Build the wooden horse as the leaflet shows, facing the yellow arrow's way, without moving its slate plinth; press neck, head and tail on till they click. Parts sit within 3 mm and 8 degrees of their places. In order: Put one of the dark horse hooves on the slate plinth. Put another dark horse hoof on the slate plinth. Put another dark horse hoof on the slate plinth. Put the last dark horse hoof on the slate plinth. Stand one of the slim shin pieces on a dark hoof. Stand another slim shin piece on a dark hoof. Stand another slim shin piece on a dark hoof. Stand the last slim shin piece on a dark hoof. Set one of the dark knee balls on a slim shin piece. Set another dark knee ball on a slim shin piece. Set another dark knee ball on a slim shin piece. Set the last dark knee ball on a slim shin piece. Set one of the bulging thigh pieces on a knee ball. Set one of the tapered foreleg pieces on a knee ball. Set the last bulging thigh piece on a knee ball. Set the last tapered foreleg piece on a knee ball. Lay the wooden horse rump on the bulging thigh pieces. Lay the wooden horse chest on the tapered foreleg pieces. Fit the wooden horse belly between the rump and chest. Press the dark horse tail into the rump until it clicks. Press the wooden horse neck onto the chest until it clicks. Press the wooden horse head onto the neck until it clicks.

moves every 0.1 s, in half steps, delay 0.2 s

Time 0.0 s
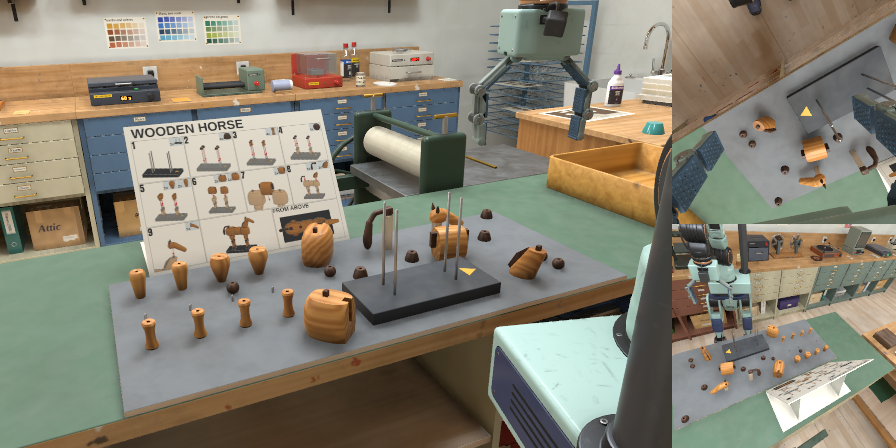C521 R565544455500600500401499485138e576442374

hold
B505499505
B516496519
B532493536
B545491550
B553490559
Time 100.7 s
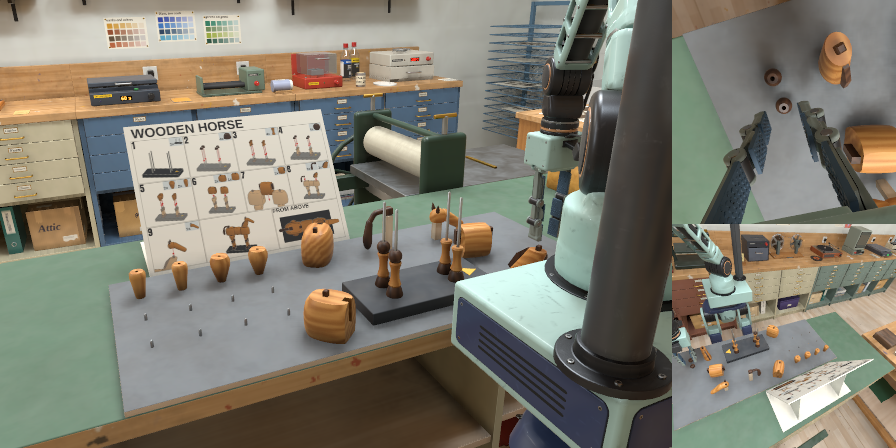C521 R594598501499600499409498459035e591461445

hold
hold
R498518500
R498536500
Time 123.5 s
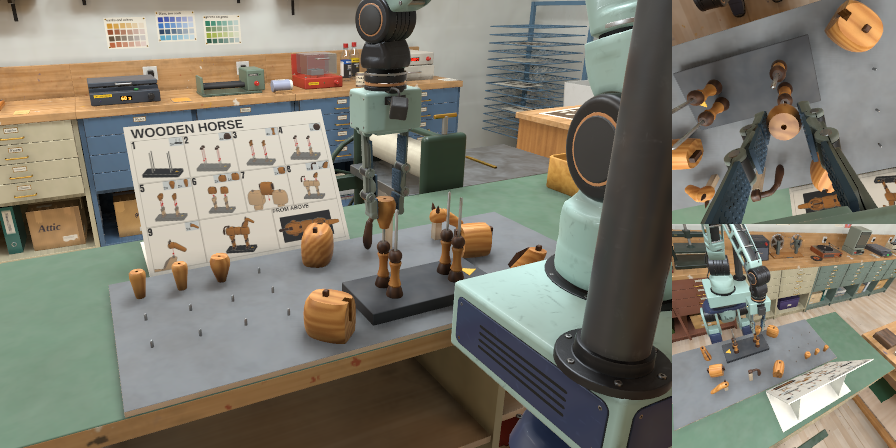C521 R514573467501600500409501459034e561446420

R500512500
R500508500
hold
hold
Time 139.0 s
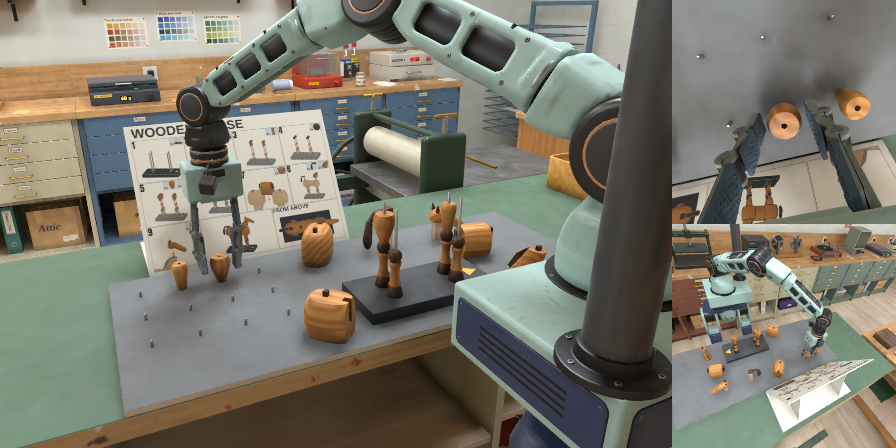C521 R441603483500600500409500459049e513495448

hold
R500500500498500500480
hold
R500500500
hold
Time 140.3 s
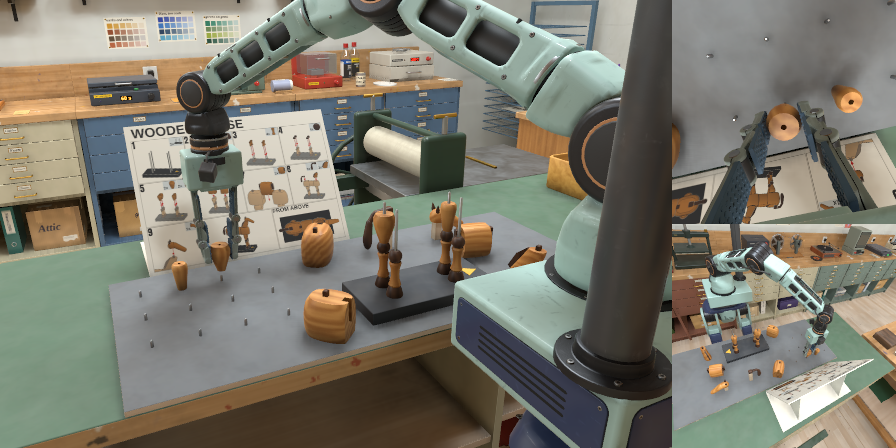C521 R442596483500600499409499459034e515493448

R586446472
R590454471
R594452469
R592454469
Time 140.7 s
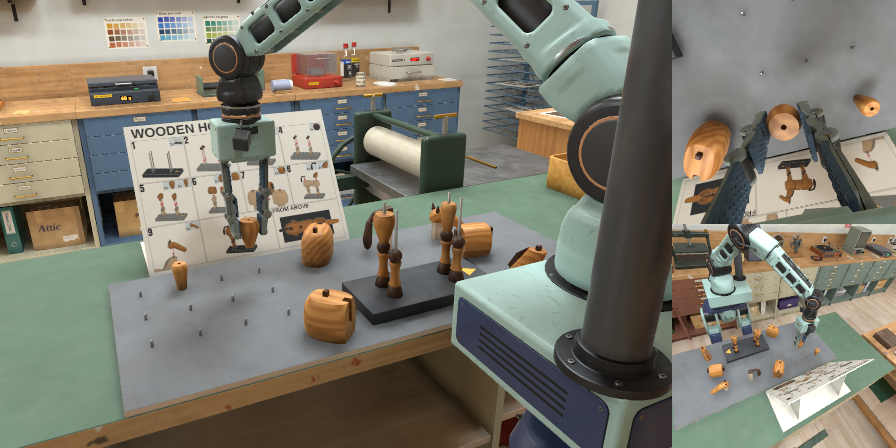C521 R462581476499600500409499459034e532469443

R590454469
R592454469
R592452469
R594452469
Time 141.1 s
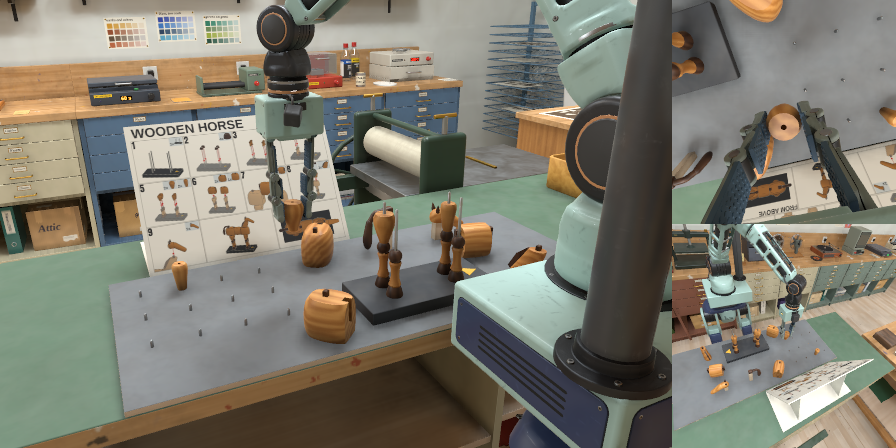C521 R481571470499600500409499459034e547455433

R592454469
R592454469500498498500
R590454469
R582462472
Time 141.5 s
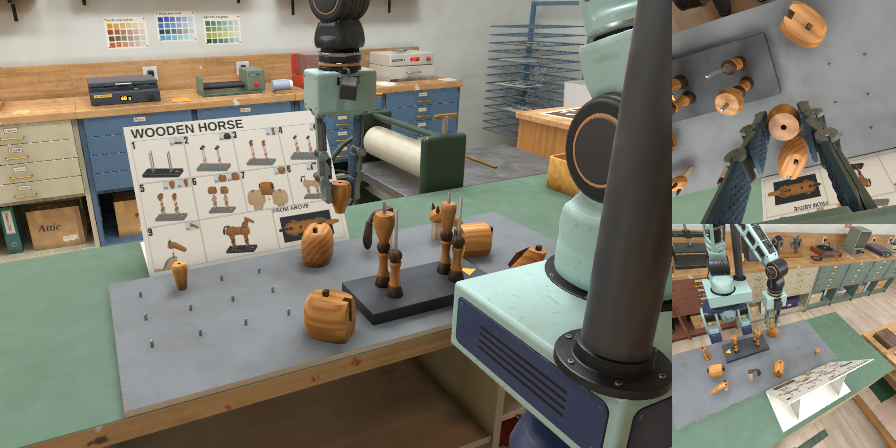C521 R499562464499600500409499459034e557447421

R575474477
R553496484
R529512492
R512512497
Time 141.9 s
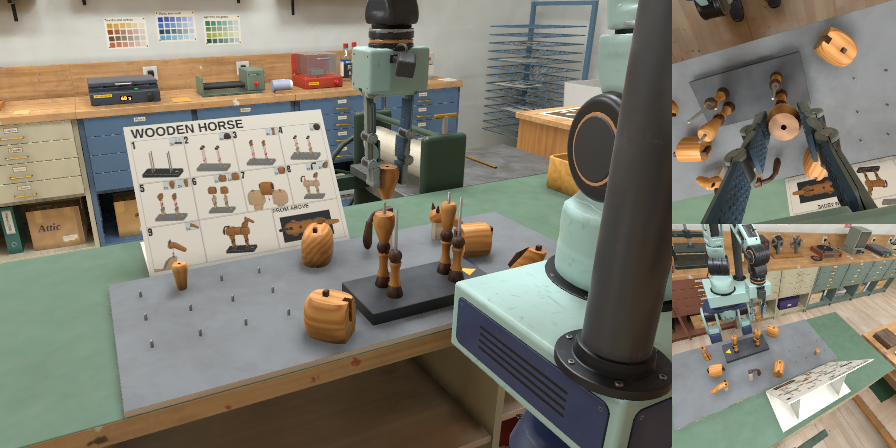C521 R517556458499600500409499458034e566441400

hold
hold
R500500500
hold
R500506500
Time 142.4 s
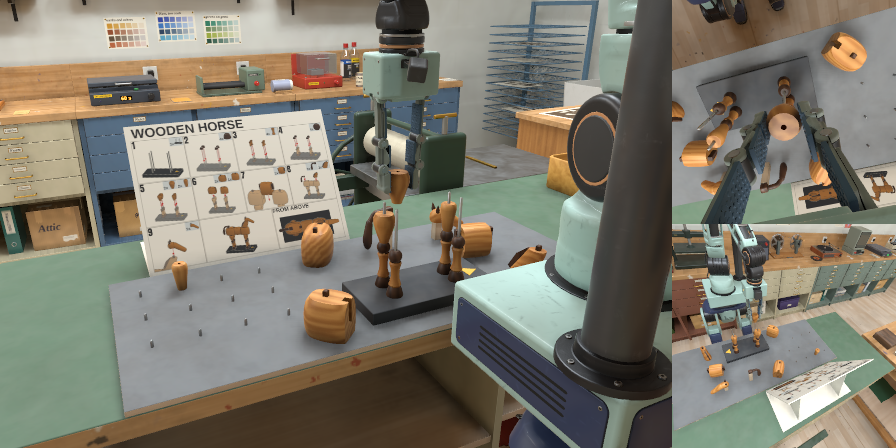C521 R518557458500600500409500458034e566441400

R500512498500500498500
R500516498
R498516500
R500520500
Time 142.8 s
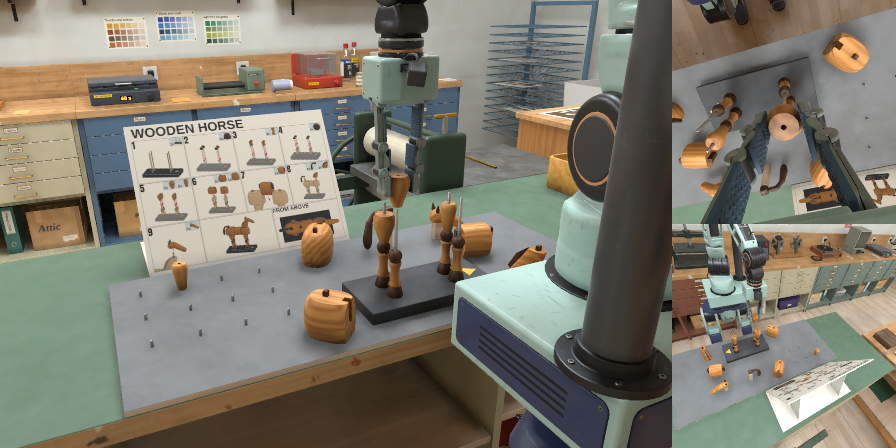C521 R518559458501600500409500458034e566441401

R500526500
R500538500
R500548500
R500552500
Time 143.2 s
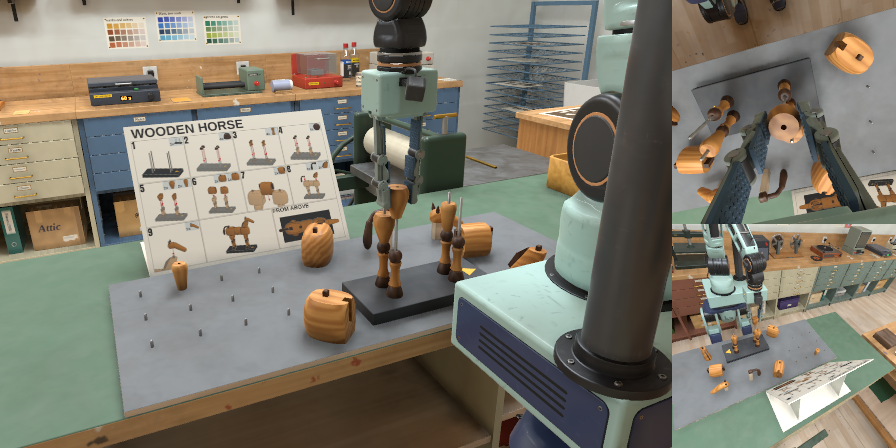C521 R518564458501600500409500458034e565442405

R500546500
R500534500
R500524500
R500514500
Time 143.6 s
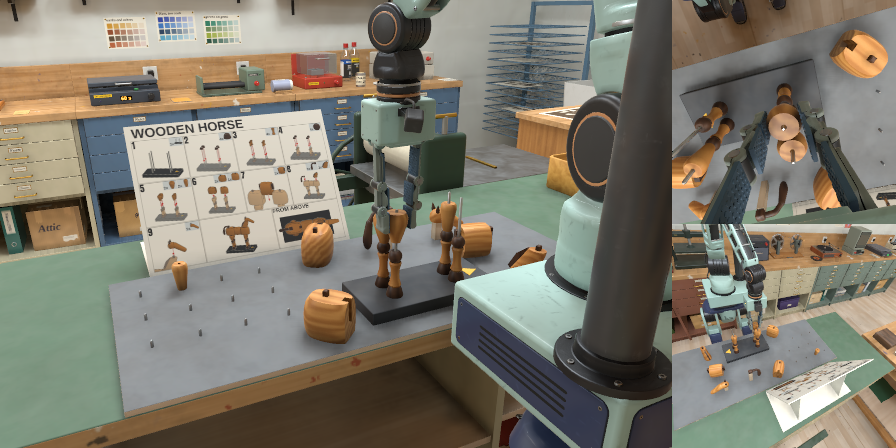C521 R518575458501600499409500458034e563443413

R500508500
R500502500
hold
R500500500
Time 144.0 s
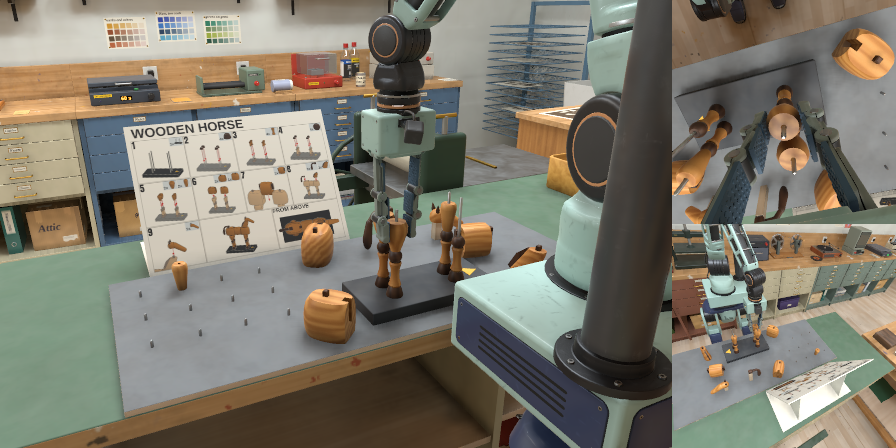C521 R518578458501600500409500458034e562444416

hold
R500500500500500500514
hold
hold
hold
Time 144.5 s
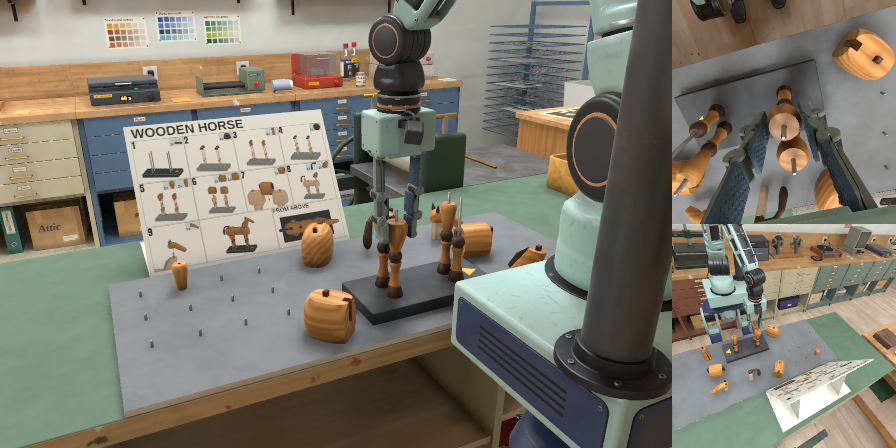C521 R518578458501600500409500458041e562444416

R500496500
R500474500
R498448500
R494422500
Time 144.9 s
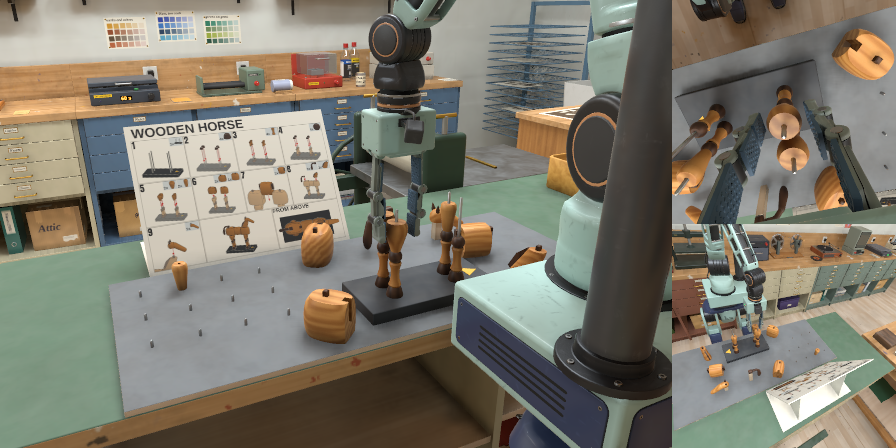C521 R519577458501600500409500458049e562444415

R482414503
R451436512
R419472516
R401504521e469522576
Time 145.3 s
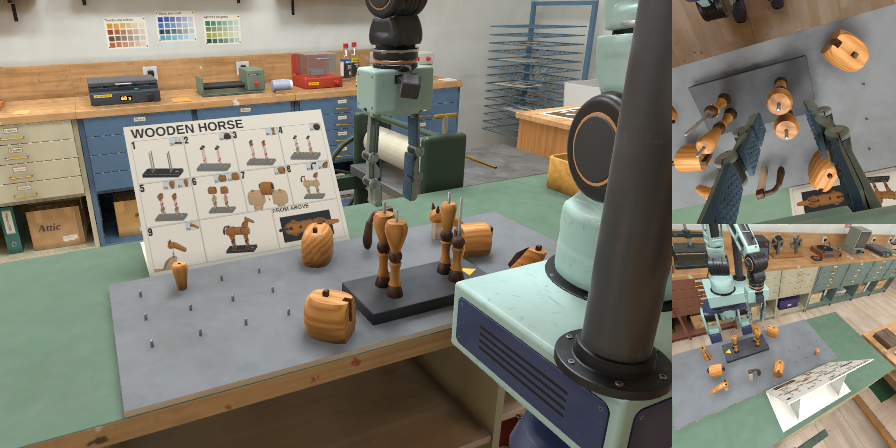C521 R516560458500600500409500458049e565442405

R403522519
R403530519
R401534519
R401534519
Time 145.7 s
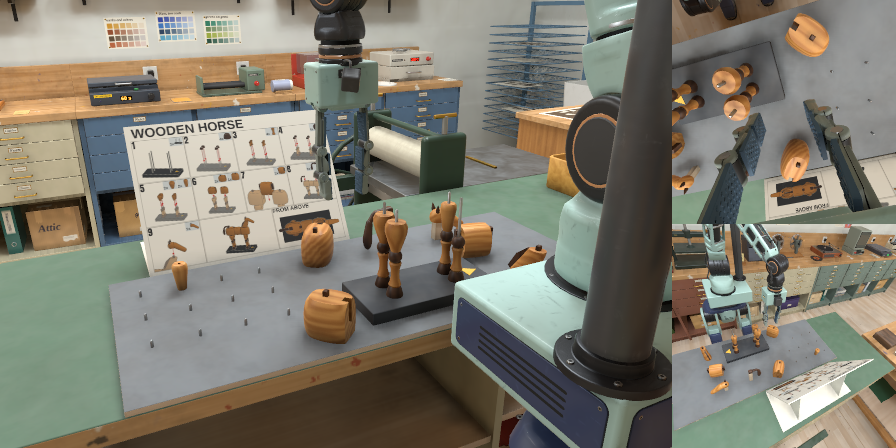C521 R493562463501600499409501458049e556448422

R403534519
R403534519
R405536519
R403536519
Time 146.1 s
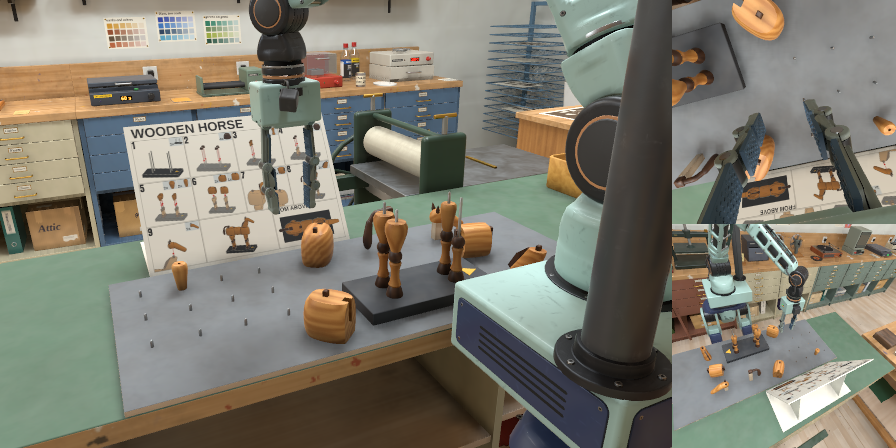C521 R474569466502600499409501458049e545455432

R403534519
R405534521
R405534521
R401536519500500504500
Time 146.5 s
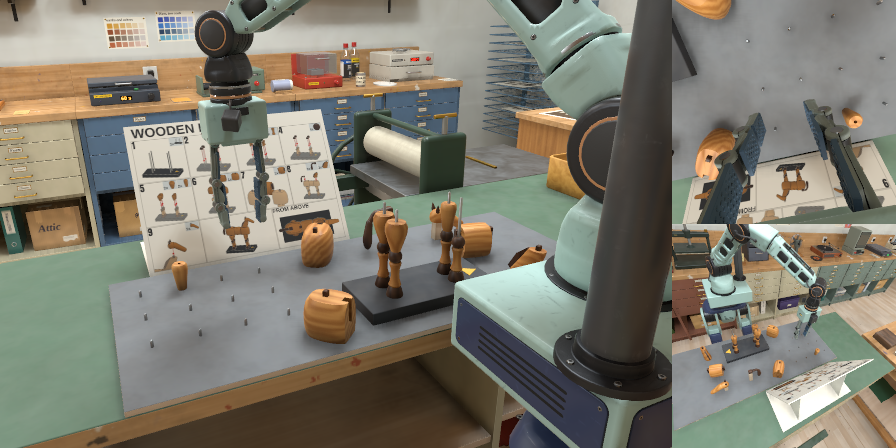C521 R454576470502600499409501458049e529469440

R407536519
R417538518
R433540515
R455538509
